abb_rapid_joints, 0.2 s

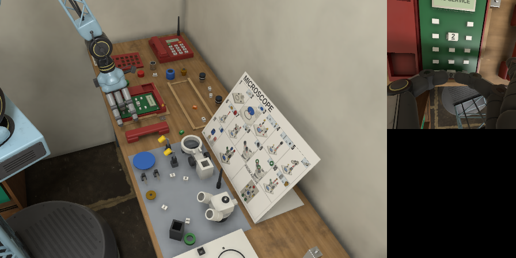R joints -36 38 -27 133 34 10 94, 531 55 43, 9 -16 -98, -38 -92 12, 9, tips 0 -18 158, 30 108 169, 0 15 160, -30 109 169. Torso joints 492. Base. Camera 21 -802 933, 51 46 -72, 70 -71 5
MoveAbsJ [-36.5,38.3,-26.9,133.4,34.1,10.5,93.6], vmax, fine, tool0;
g_MoveTo 9.3;
Set_thumb [0.0,-17.9,158.4];
Set_index [30.3,108.4,168.7];
Set_middle [0.0,14.8,160.4];
Set_ring [-30.3,108.9,168.7];
Set_torso [492.2];
Set_base [0.0,0.0,0.0];

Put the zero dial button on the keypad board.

MoveAbsJ [-35.8,38.7,-26.2,133.4,34.4,9.9,93.3], vmax, fine, tool0;
g_MoveTo 0.0;
Set_thumb [0.0,-15.0,157.2];
Set_index [30.3,108.7,168.4];
Set_middle [0.0,10.8,158.5];
Set_ring [-30.3,107.9,169.7];
